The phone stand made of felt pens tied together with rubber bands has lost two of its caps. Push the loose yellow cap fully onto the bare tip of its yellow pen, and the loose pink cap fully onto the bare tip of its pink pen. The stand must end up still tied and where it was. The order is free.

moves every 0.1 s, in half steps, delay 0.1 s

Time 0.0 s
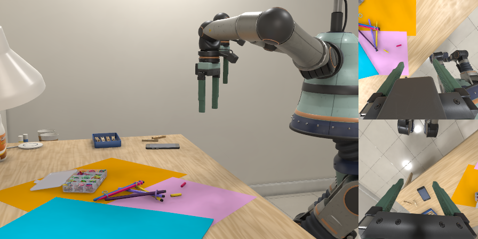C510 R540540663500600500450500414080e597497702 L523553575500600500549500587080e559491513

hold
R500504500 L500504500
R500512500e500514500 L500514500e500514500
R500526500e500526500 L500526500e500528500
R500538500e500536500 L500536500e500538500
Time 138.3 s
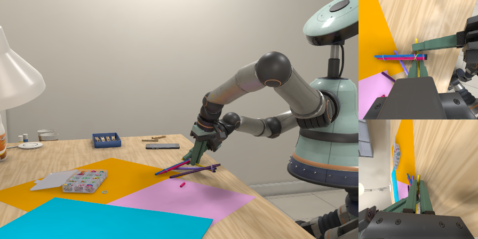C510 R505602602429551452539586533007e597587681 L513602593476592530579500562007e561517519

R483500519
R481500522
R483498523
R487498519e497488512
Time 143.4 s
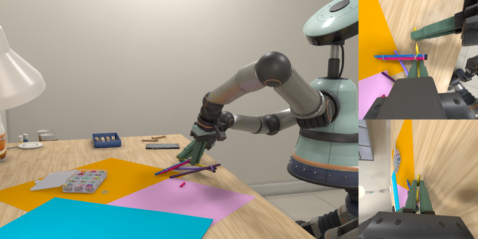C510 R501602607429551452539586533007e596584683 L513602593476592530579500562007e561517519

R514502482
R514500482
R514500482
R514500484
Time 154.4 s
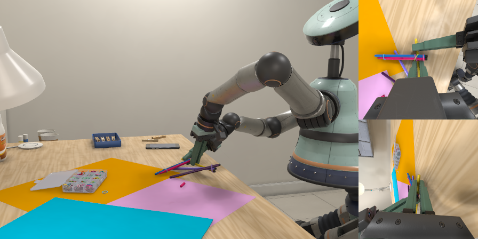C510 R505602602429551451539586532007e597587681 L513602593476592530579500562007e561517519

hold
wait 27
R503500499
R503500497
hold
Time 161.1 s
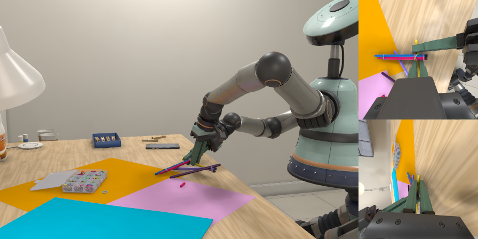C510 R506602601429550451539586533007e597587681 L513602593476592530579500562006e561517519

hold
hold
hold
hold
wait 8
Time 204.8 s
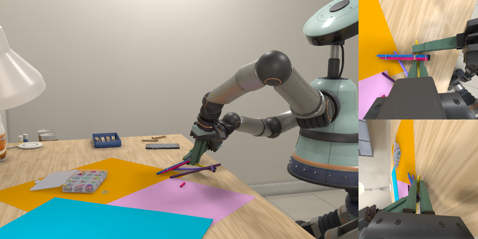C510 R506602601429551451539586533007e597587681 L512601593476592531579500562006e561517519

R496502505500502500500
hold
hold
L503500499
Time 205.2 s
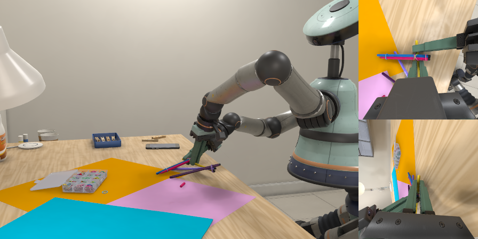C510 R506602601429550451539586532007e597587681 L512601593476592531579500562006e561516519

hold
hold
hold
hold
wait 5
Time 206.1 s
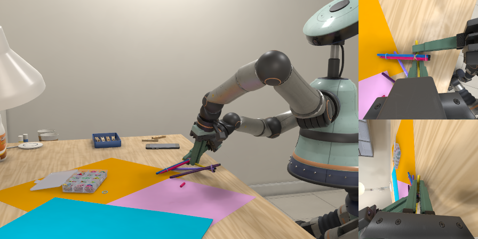C510 R506602601429550451539586532007e597587681 L512601593476592531579500562006e561516519

hold
hold
hold
hold
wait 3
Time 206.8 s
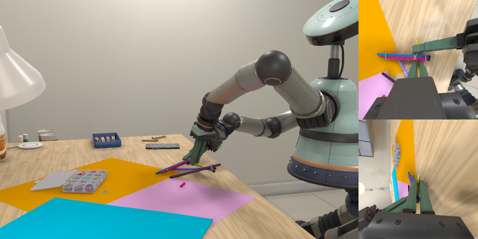C510 R506602601429550451539586532007e597587681 L512601593476592531579500562006e561516519

hold
hold
hold
hold
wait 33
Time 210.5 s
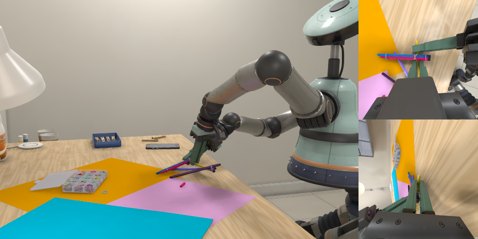C510 R506602601429550451539586532007e597587681 L512601593476592531579500562006e561516519

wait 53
R499502502
R500502500 L503500499498500499516
hold
R501500498 L500500500500500500500
hold
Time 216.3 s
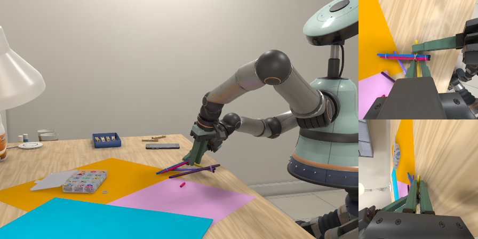C510 R506603601429551452539586532007e597587681 L513601593476592530579500562020e561516520

L501498498
L505486493
L508474486499502497500
L510468476497512492500
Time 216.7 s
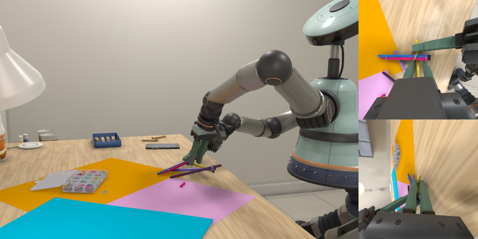C510 R506603601429551452539586532007e597587681 L513600593476592530579500562022e562516519

R500500500 L514468469494520484500
L517472466491524481500
L518474464491528481500
L520480461490528483500
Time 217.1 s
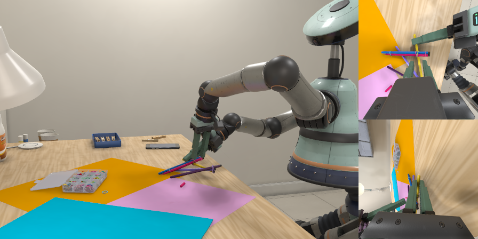C510 R506602601429551452539586532007e597587681 L516594587489595529586495551022e565520514

L522484460488528482500
L521490461488528482500
L520494465488526484500
L518498469485528485500
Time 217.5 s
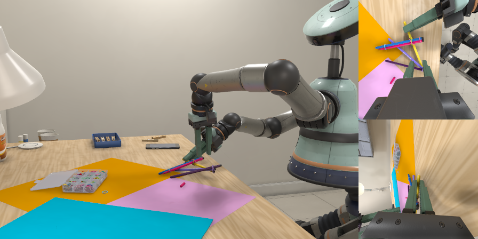C510 R506602601429551452539586532007e597587681 L520590578508597522593485533022e564522513

L519504471485528485500
L517510477485528485500
L515512480486526487500
L515518487490516493500
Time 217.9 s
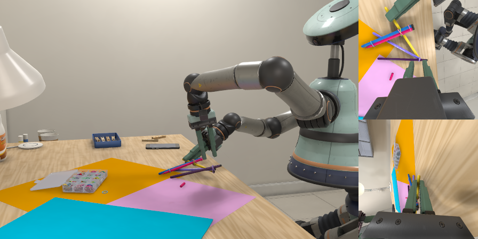C510 R506602601429551452539586532007e597587681 L524591572522597508596477515022e561520517

L513522490496506498500
L507516494
L503506499
hold
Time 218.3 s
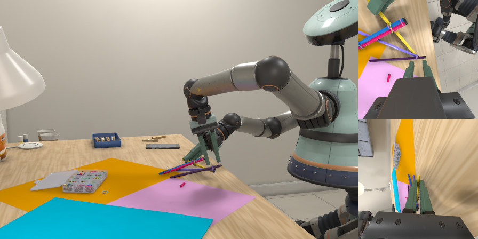C510 R506602601429551452539586532007e597587681 L527594570526597502596474508022e560520518

hold
hold
hold
hold
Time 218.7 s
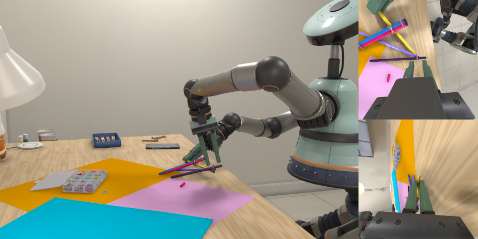C510 R506602601429551452539586532007e597587681 L527595570525597502596474509022e560520518

hold
hold
hold
hold
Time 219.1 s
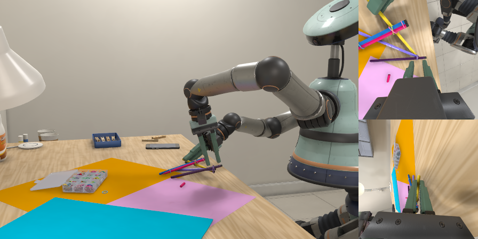C510 R506602601429551452539586532007e597587681 L527595570525597502596474509022e560520518

hold
hold
hold
hold
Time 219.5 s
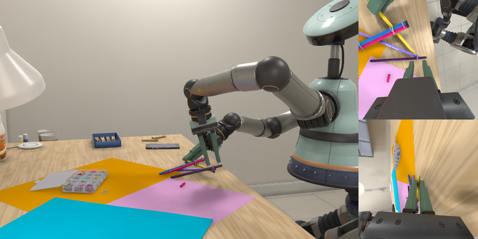C510 R506602601429551452539586532007e597587681 L527595570525597502596474509022e560520518

hold
hold
hold
hold
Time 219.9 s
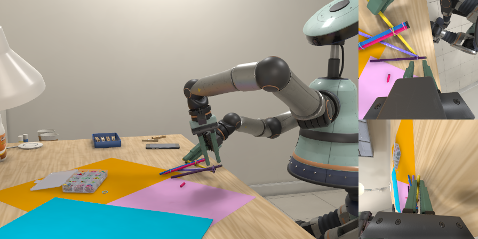C510 R506602601429551452539586532007e597587681 L527595570525597502596474509022e560520518

hold
hold
hold
hold
hold
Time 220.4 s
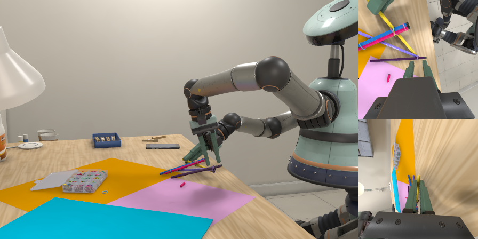C510 R506602601429551452539586532007e597587681 L527595570525597502596474509022e560520518

hold
hold
hold
hold
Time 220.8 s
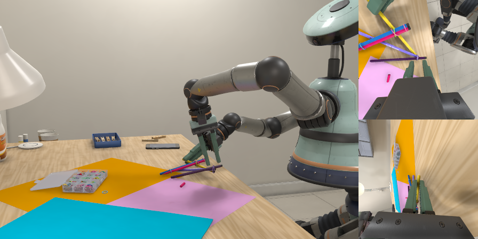C510 R506602601429551452539586532007e597587681 L527595570525597502596474509022e560520518

hold
hold
hold
hold
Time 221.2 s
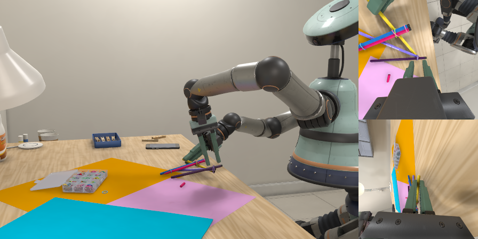C510 R506602601429551451539586532007e597587681 L527595570525597502596474509022e560520518

hold
hold
hold
hold
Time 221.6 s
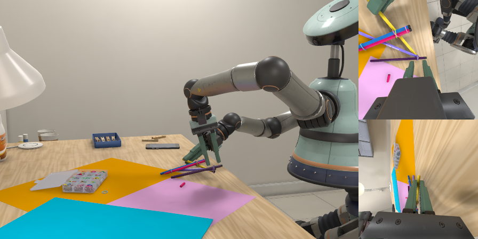C510 R506602601429551451539586532007e597587681 L527595570525597502596474509022e560520518

hold
hold
hold
hold
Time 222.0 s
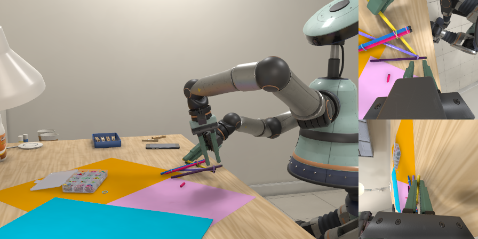C510 R506602601429551451539586532007e597587681 L527595570525597502596474509022e560520518

hold
hold
hold
hold
hold
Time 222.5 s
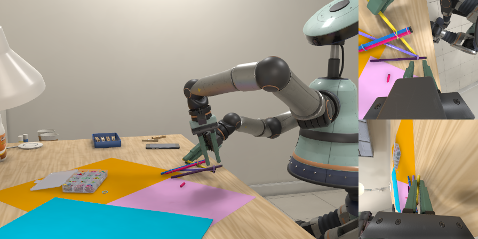C510 R506602601429551452539586532007e597587681 L527595570525597502596474509022e560520518

hold
hold
hold
hold
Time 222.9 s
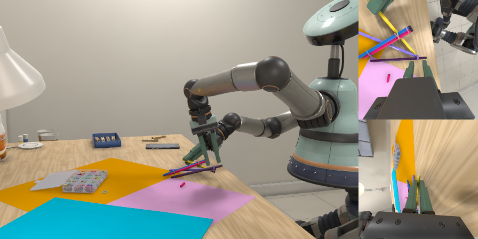C510 R506602601429551452539586532007e597587681 L527595570525597502596474509022e560520518

hold
hold
hold
hold
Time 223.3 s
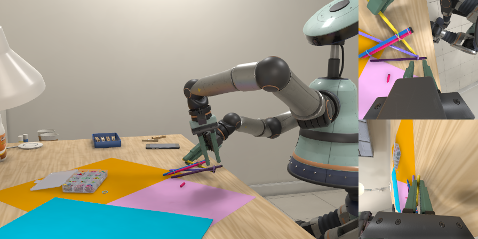C510 R506602601429551452539586532007e597587681 L527595570525597502596474509022e560520518

hold
hold
hold
hold
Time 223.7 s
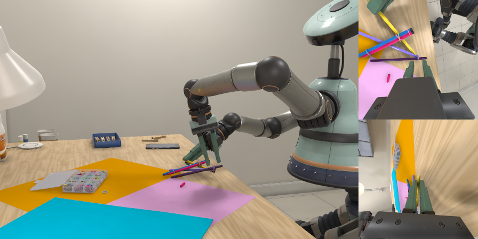C510 R506602601429551452539586532007e597587681 L527595570525597502596474509022e560520518

hold
hold
hold
hold
hold
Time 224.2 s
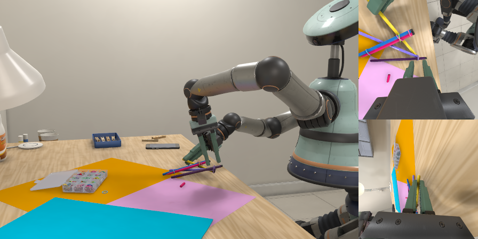C510 R506602601429551452539586532007e597587681 L527595570525597502596474509022e560520518

hold
hold
hold
hold
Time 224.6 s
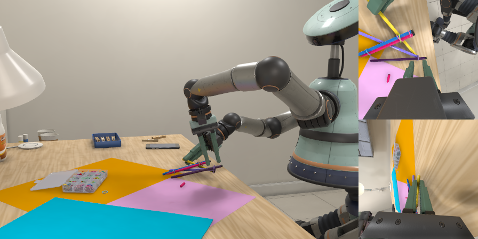C510 R506602601429551452539586532007e597587681 L527595570525597502596474509022e560520518

hold
hold
hold
hold
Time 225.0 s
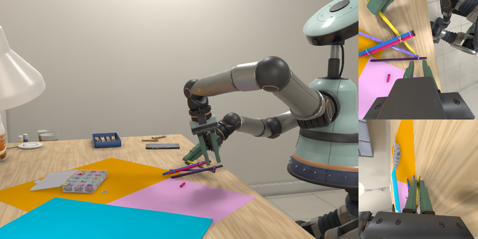C510 R506602601429551451539586532007e597587681 L527595570525597502596474509022e560520518

hold
hold
hold
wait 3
L501504494
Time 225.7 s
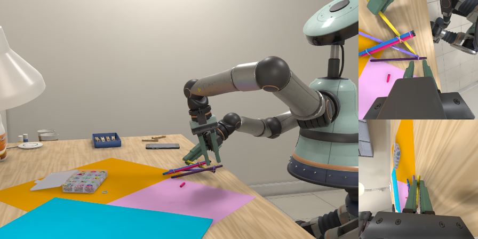C510 R506602601429551452539586532007e597587681 L527595570525597502596474509022e560520518

L504508486
L506512485
L507516490
L504518495
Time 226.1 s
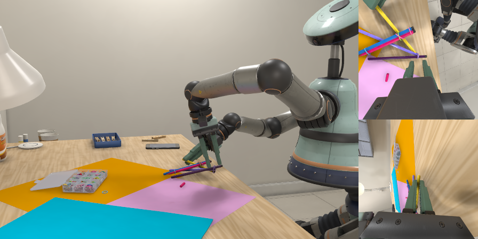C510 R506602601429551451539586532007e597587681 L528596567525597502596475509022e561522516

L503518499
L500510504
L496504509
L491500511
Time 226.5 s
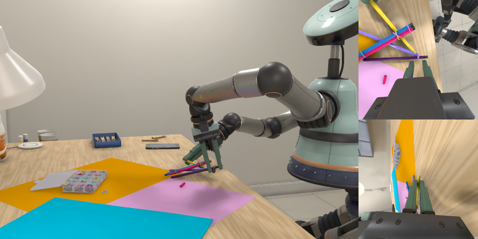C510 R506602601429551452539586532007e597587681 L529599567526597502596474509022e560524515

L490500513
L490500513
L491500511
L491500511
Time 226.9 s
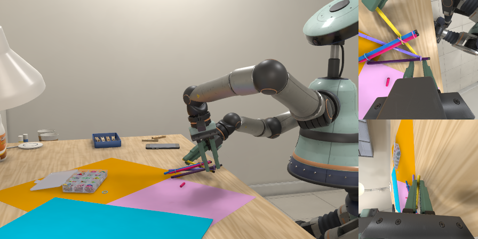C510 R506602601429551452539586532007e597587681 L527600570526597502596474509022e558522518

L491500511
L490500513
L491500511
L495500507
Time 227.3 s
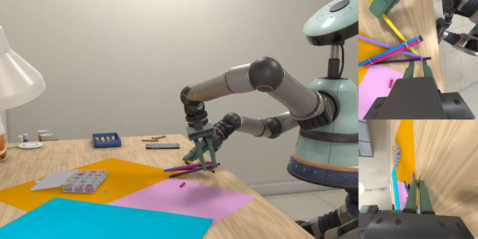C510 R506602601429551452539586532007e597587681 L524600572526597502596474509022e556520521

hold
hold
hold
hold
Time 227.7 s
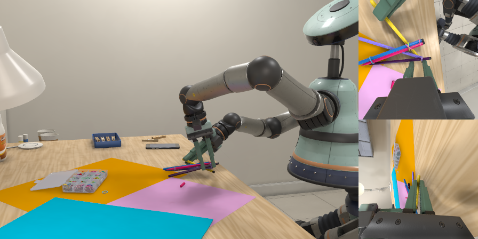C510 R506602601429551452539586532007e597587681 L524600573525597502596475509022e555520522

hold
hold
hold
hold
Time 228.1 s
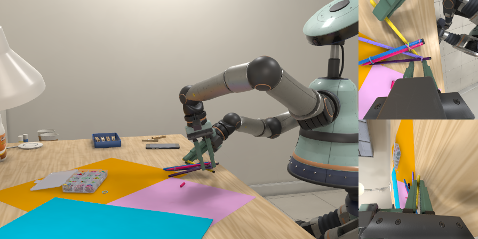C510 R506602601429551452539586532007e597587681 L524600573525597502596475509022e555520522

hold
hold
hold
hold
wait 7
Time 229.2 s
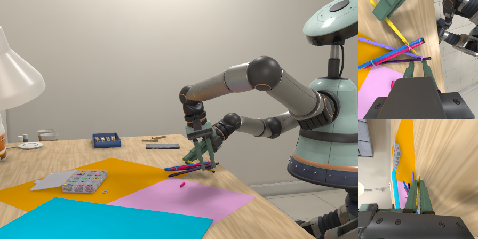C510 R506602601429551452539586532007e597587681 L524600573525597502596475509022e555520522

hold
L499498497
L500492496500498500496
L494476499504492502500
L486462507508486506500
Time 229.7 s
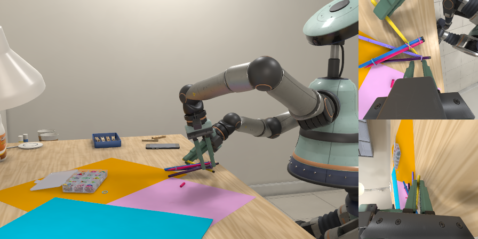C510 R506602601429551451539586532007e597587681 L524598573525597503596475510018e556520522

L485464515510478511500e521498481
L487474520513474515500e525500478
L488482523515472515500
L489488526513472515500
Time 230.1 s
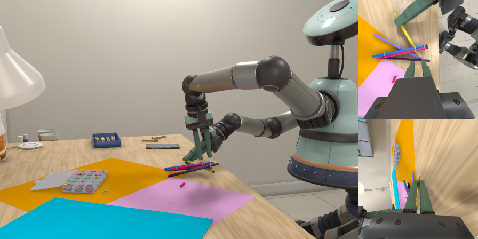C510 R506602601429551451539586532007e597587681 L520591576515598515595482524018e560520518

L487494529512472516500
L486500531512472516500
L486506531512472518500
L487510529509474519500
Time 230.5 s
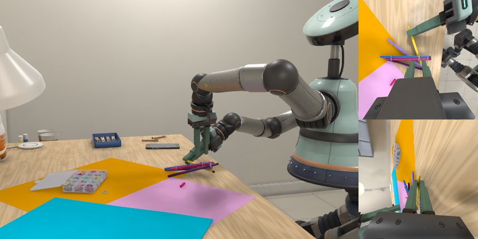C510 R506602601429551452539586532007e597587681 L517590582499597526590490543018e564522513

L489512530509474519500
L489518530510474517500
L487530529507480514500
L485542528504488511500
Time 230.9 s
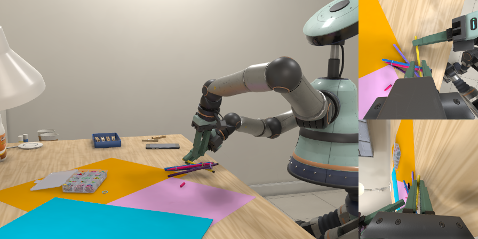C510 R506602601429551452539586532007e597587681 L515594589480593530581498559018e566520513

L488534521502494505500
L495520511
L496514505
L496514505
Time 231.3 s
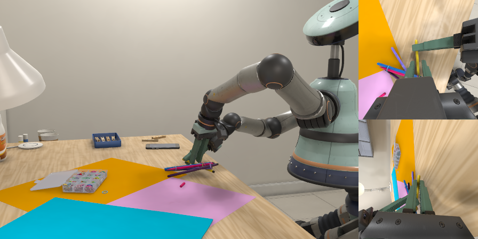C510 R506602601429551452539586532007e597587681 L513600593476592530579500562018e562519517

hold
hold
hold
L500500500500500500482
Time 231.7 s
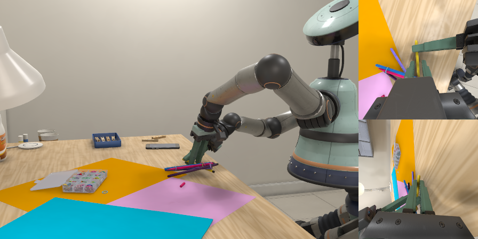C510 R506602601429551452539586532007e597587681 L513602593476592530579500562018e560519518

hold
hold
hold
hold
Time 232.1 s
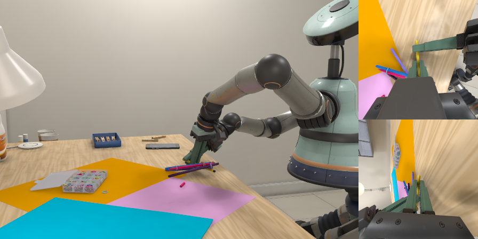C510 R506602601429551451539586533007e597587681 L512602593476592530579500562007e560519518

hold
R500500500500500500511
hold
hold
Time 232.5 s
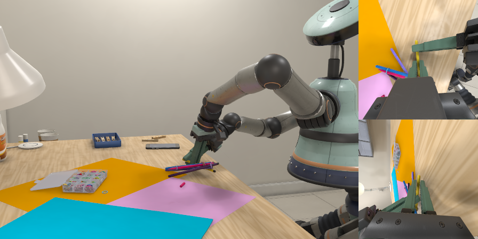C510 R506602601429551451539586533014e597587681 L513602593476592530579500562006e560519518

hold
R507492510
R521478527e506496536
R527468543e509492550 L499502497497500503500
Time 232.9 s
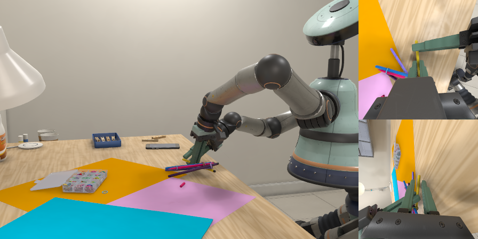C510 R507601602429551451539586532018e597587682 L513602593476592530579500562006e560519518

R524466550e511492551 L499506497491500511500
R517464551e509488548 L498510499487498519500e497456536
R512466553 L500508500485498520500e496454544
R506474542 L500508500486500518500e493464541
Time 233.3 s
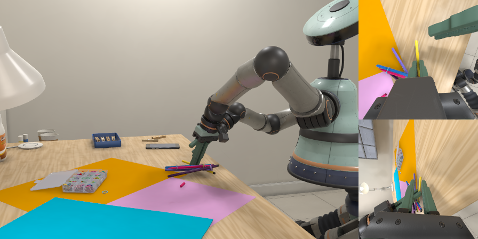C510 R512593613429551451539586532018e599585692 L512603593467591524578512562006e560514522

R502488521 L498508499486500518500
L498508499486500518500
L500508500487500519500e482498527
L500506500491500516510e482508512
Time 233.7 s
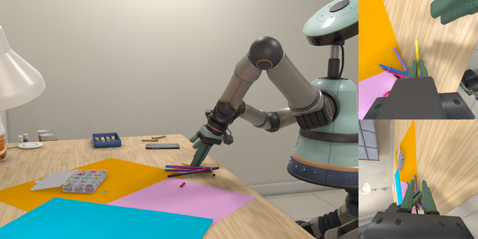C510 R512591617429551451539586532018e600584697 L512605593455588514575529559006e558508531

hold
hold
hold
L505500502503500493500
